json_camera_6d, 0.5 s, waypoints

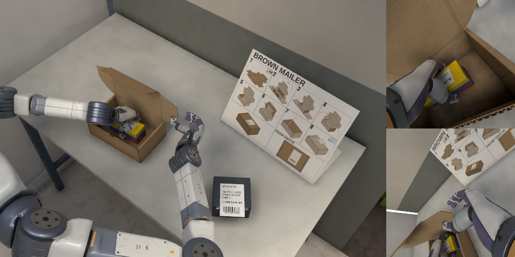R -39 -34 1328, -54 -54 65, 81 -11 58, 46, tips 15 16 124, 24 77 125, 6 78 125, -10 40 66, -21 39 59. L -236 9 1520, 0 62 79, -55 66 -51, 52, tips 16 -13 125, 21 -80 126, 4 -80 126, -12 -80 122, -28 -76 110. Base. Camera 1219, 0 -62 -79
{"right": {"position": [-0.039, -0.034, 1.328], "rotation": [0.238, -0.834, -0.498, 0.809, -0.114, 0.577], "gripper": 0.046, "thumb": [0.015, 0.016, 0.124], "index": [0.024, 0.077, 0.125], "middle": [0.006, 0.078, 0.125], "ring": [-0.010, 0.040, 0.066], "little": [-0.021, 0.039, 0.059]}, "left": {"position": [-0.236, 0.009, 1.520], "rotation": [0.832, 0.436, -0.341, -0.554, 0.655, -0.513], "gripper": 0.052, "thumb": [0.016, -0.013, 0.125], "index": [0.021, -0.080, 0.126], "middle": [0.004, -0.080, 0.126], "ring": [-0.012, -0.080, 0.122], "little": [-0.028, -0.076, 0.110]}, "base": [0.000, 0.000, 0.000]}

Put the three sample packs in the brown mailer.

{"right": {"position": [-0.039, -0.035, 1.328], "rotation": [0.238, -0.834, -0.498, 0.809, -0.113, 0.577], "gripper": 0.046, "thumb": [0.015, 0.015, 0.124], "index": [0.024, 0.077, 0.125], "middle": [0.006, 0.078, 0.126], "ring": [-0.010, 0.041, 0.066], "little": [-0.021, 0.039, 0.060]}, "left": {"position": [-0.236, 0.010, 1.521], "rotation": [0.832, 0.437, -0.341, -0.554, 0.655, -0.514], "gripper": 0.070, "thumb": [0.016, -0.006, 0.124], "index": [0.021, -0.092, 0.125], "middle": [0.004, -0.092, 0.125], "ring": [-0.012, -0.088, 0.122], "little": [-0.028, -0.089, 0.109]}, "base": [0.000, 0.000, 0.000]}
